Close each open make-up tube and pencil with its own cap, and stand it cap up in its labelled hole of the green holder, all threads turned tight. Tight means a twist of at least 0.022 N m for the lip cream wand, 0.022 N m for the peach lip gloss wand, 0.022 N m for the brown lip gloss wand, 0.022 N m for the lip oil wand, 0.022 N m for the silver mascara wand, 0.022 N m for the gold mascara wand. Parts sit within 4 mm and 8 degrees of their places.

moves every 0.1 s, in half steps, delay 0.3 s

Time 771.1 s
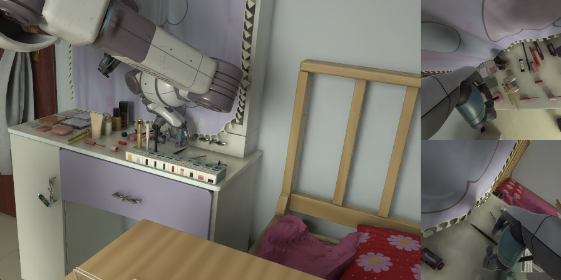C519 R473629601495599510593508465017t524532633i525585635m509554593e505554508 L407576630453576455507452412000t525453634i527432636m509445579e323493618

R512502497491520495500t501505497i502490496m500500497
R508504499494514496500t500499500i500499500m499500500
R505504498495510498500t500502501m500500501
R504508498t499502501
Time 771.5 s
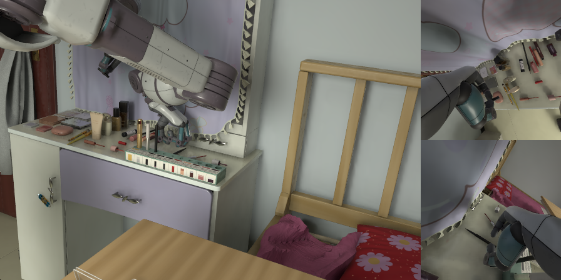C519 R476629600499600503587503451009t524536633i526578635m509554593e502554512 L407576630454576455507452412000t525453634i527432636m509445579e323493618

R502508499t500505498i501496498m500500499
R500510500t500501500i500501500m500501500
R500508500t500501501m499500500
R500506500m500500501
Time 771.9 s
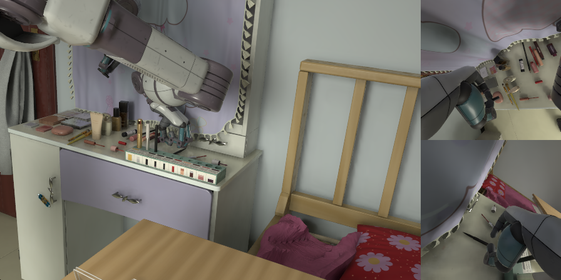C519 R478630600500600500583499445008t524537633i526576635m508554593e499555514 L407576630453576455507452412000t525453634i527432636m509445579e323493618

R500504500
hold
hold
hold
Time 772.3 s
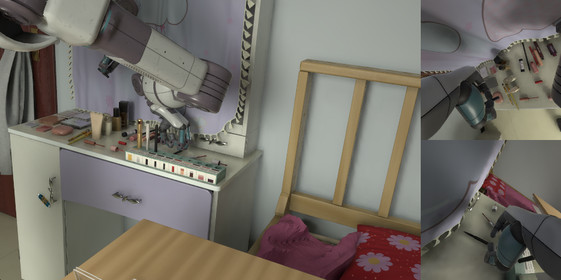C519 R478631600500600499583499445006t524539633i527577635m508554593e499556514 L407576630454576455507452412000t525453634i527432636m509445579e323493618

R498502501
R499504503502500499500
R499508503
R500510500
R499510498
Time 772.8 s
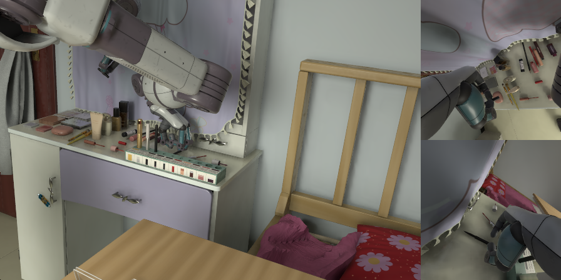C519 R478632600500600499583499445006t524540634i527577635m508554593e499556514 L407576630454576455507452412000t525453634i527432636m509445579e323493618

R500510500
R500508500
R500510500
R499510498
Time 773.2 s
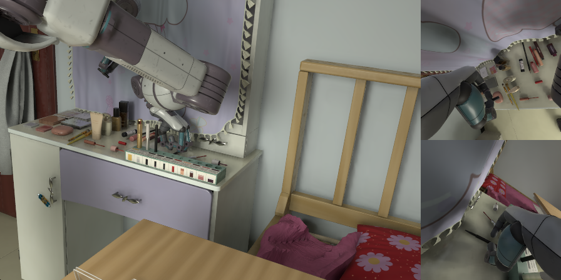C519 R478634600501600500583499445006t524540634i527577635m508554593e498557514 L407576630454576455507452412000t525453634i527432636m509445579e323493618

R499510498
R500508500
R501506502
R500504500
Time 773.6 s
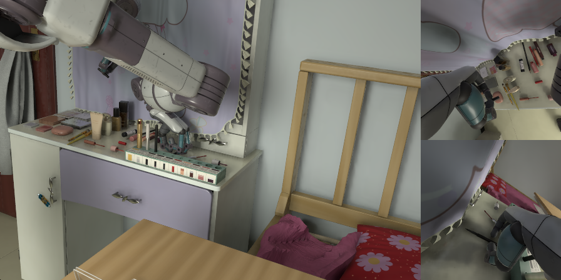C519 R477636600501600500583499445006t524540634i527577635m508554593e498557514 L407576630454576455507452412000t525453634i527432636m509445579e323493618

R500504500e502494504
hold
hold
R500502500498500501500
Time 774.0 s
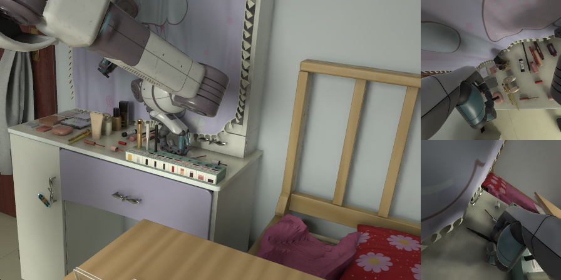C519 R477637600501600500583499445006t524540634i527577635m508554593e497558514 L407576630454576455507452412000t525453634i527432636m509445579e323493618

hold
hold
hold
hold
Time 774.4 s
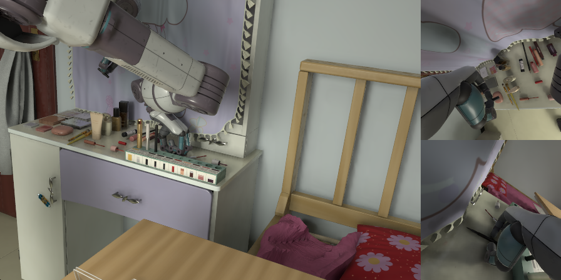C519 R478637600501600500583499445006t524540634i527577635m508554593e497557514 L407576630454576455507452412000t525453634i527432636m509445579e323493618

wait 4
Rt500504500i500498501
Rt500506500i500496501
Ri500495500
Rt500504500i501495500
Rt500503500i501495500 Li502510493
R500500500t500503499i501495500
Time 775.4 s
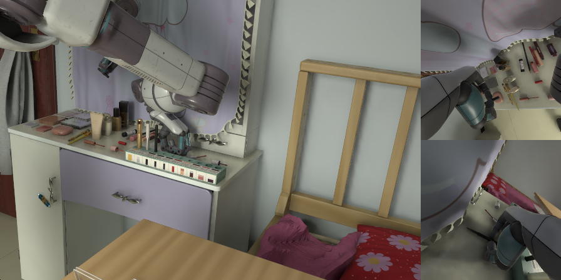C519 R478637600501600499583499445000t524544634i527574636m508554593e497557514 L407576630454576455507452412000t525453634i527432636m509445579e323493618

Rt500499499i499500500 Lt500493497
R500502500t500502498i500498499m500500499
Ri500498498m500500497
R500502500t501503499m500499496
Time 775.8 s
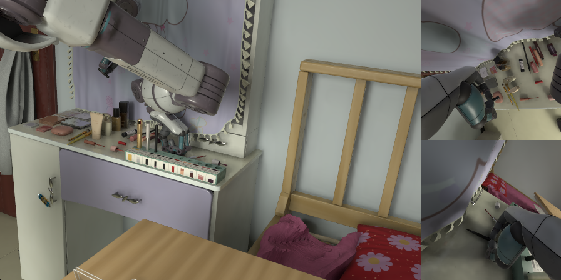C519 R478637600501600499583499445000t524546634i528569636m508554593e497557514 L407576630454576455507452412000t525453634i527432636m509445579e323493618

Rt501503499i501497499m500500496
R500502500t501504499m500500496
Ri501496498m500500496
R500504500t500505498i500495498m500500496
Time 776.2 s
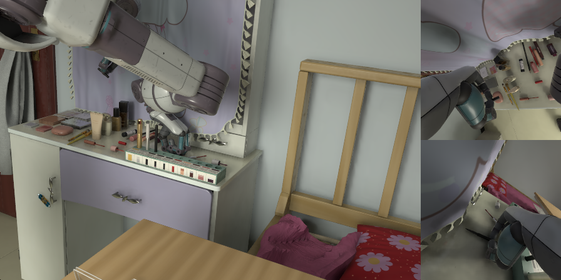C519 R478637600501600499583499445000t524546633i527569635m509554590e497557514 L407576630454576455507452412000t525453634i527432636m509445579e323493618

Rm500500497
Rt501505498i501494497m500501497
hold
Rt501507497i501493496m500501497
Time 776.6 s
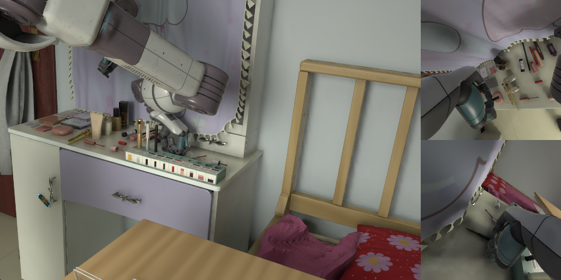C519 R478637600501600500583499445000t524547633i528569635m509554586e497557514 L407576630454576455507452412000t525453634i527432636m509445579e323493618

hold
Ri502492496m500500497
R500496500
R499486498500498500500
R500466500503492501500
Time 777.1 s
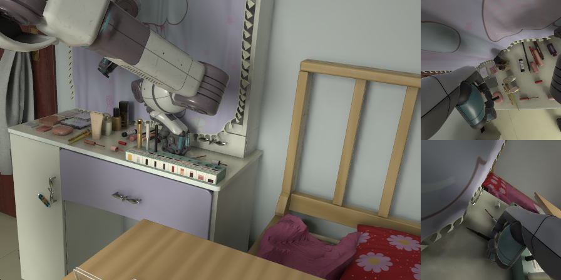C519 R478637600501600500583499445000t524547633i527569635m509556581e497557514 L407576630454576455507452412000t525453634i527432636m509445579e323493618

R501450497505484502500
R501442497509474505500
R502446495511466506500e550462465
R500452496513462505500e551460462
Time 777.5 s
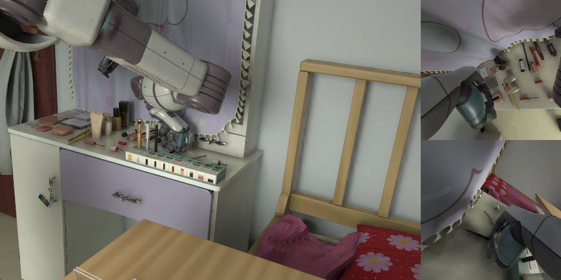C519 R478633600500600501585500448000t524547633i528569635m509555579e499556513 L407576631454576455507452412000t525453634i527432636m509445579e323493618

R500456496513462505500
R500460496513462505500 L507502495
R501462497514460502500 L517506488
R502466495516460502500 L537512475501498502500
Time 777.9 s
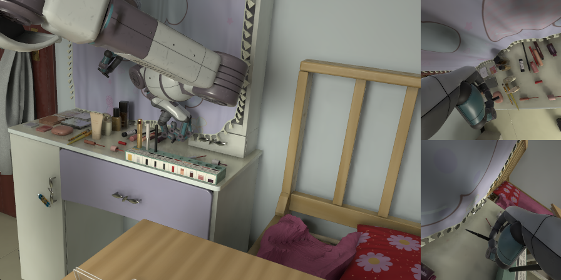C519 R478624599497600507594505466000t524547633i528569635m509555579e508549507 L407576630454576455507452412000t525453634i527432636m509445579e323493618

R502468495516462502500e540470447 L555516462
R502470495516462502500e538470448 L572520450503496501500
R503472497517462499500e536472447 L581524442e583512494
R500476496517462499500e533478442 L584528439503496501500e590516491
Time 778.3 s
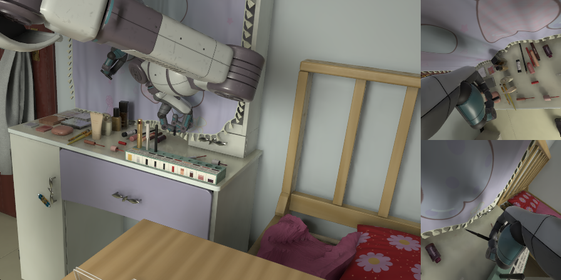C519 R477616599492599515599509494000t524547633i528569635m509555579e516544498 L410577628454576455507452412000t525453634i527432636m509445579e327494619

R500476496519462498500e531480441 L587526440e593518487
R501478497519462498500e528482440 L588526441501496502500e591522484
R501482497519462498500e525486438 L586528442500496500500e590524482
R501482497521464497500e523486437 L577524453e579520480
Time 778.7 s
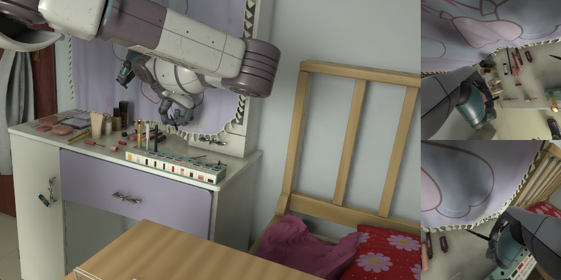C519 R477610598487596524597507524000t524547633i528569635m509555579e523538487 L428582616454576455510454412000t525453634i527432636m509445579e343497618

R502486495520464496500 L561524464502498499500
R503488497522464495500 L539516480
R501488497522464495500 L520508491
R499492498522464495500 L507504497
